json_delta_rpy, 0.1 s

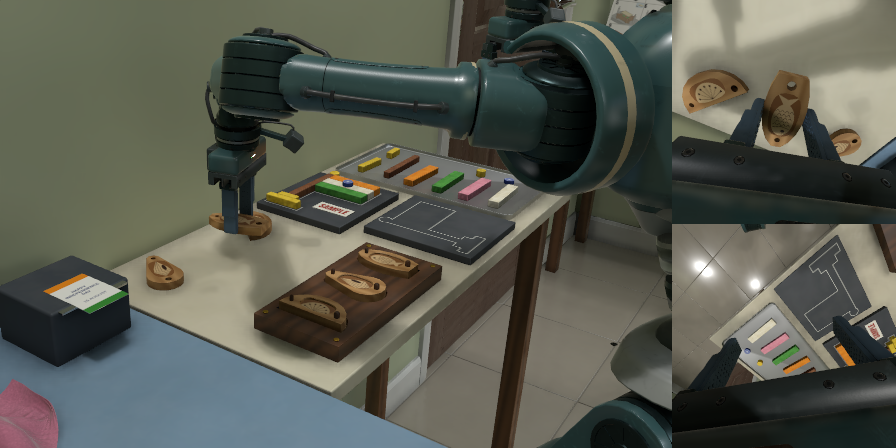R 412 -64 1060, 0 0 -100, 0 100 0, 110. L 514 382 882, 1 0 -100, -66 75 -1, 46. Base. Camera -534 848 1384, 78 -48 -41, -51 -86 4

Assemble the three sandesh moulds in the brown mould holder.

{"left": {"position": {"x": -17.4, "y": -16.2, "z": 1.4}, "rotation": {"roll": 0.0, "pitch": 0.3, "yaw": -1.7}, "grip": 0.31}}
